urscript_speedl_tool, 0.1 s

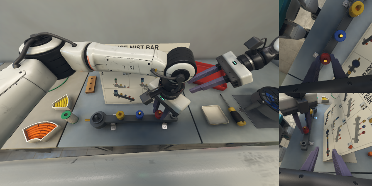R 237 322 276, -69 72 6, 8 0 100, 45. L 88 390 169, 0 100 0, -65 0 76, 34. Base. Head -3 54. Camera 483, 0 81 59, 100 0 0

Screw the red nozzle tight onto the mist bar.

speedl(in_tool([0.000, 0.000, 0.000, 0.00, 0.00, 0.00]), a=5) # right
rq_move(165) # right
speedl(in_tool([0.000, 0.000, 0.000, 0.00, 0.00, 0.00]), a=5) # left
rq_move(165) # left
set_base([0.000, 0.000, 0.00])
set_head([0.00, 0.00])
